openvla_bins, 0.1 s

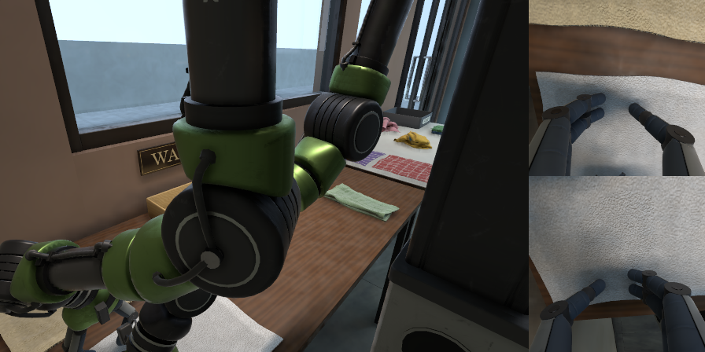R -164 363 438, -4 91 41, 67 -28 69, 30, tips 0 -24 145, 12 23 146, -12 23 147. L -288 314 536, -4 91 42, 67 -29 69, 32, tips 0 25 145, 12 -24 147, -12 -24 147. Base. Camera 546, 4 -91 -41

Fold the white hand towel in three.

128 129 129 128 128 128 62 128 128 128 128 128 128 128 128 128 128 129 128 128 128 128 64 128 128 128 128 128 128 128 128 128 128 128 128
